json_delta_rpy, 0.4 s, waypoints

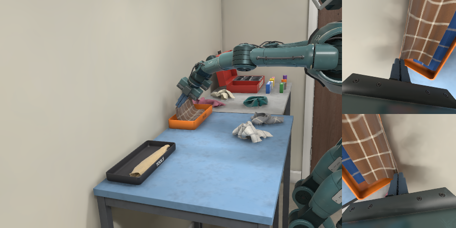R 728 -200 108, 61 -1 -79, 79 1 61, 2. L 708 22 113, 62 0 -79, -79 1 -62, 2. Base. Camera 125 1398 499, 40 -87 -28, -92 -40 -7

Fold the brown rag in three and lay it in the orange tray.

{"right": {"position": {"x": 1.2, "y": 1.0, "z": -9.5}, "grip": 0.00}, "left": {"position": {"x": 5.1, "y": 0.4, "z": -9.7}, "rotation": {"roll": 0.3, "pitch": -0.6, "yaw": 0.0}, "grip": 0.00}, "base": {"forward": 0.0, "left": 0.2, "turn_left": 0.0}}
